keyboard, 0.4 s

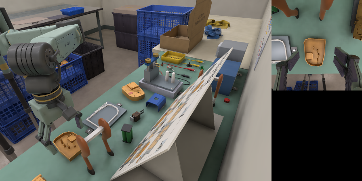R -221 391 325, 0 100 0, -58 0 -81, 90. Base. Camera 461, -2 58 81, 100 3 0

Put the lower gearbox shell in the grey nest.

> a2 f19 w10
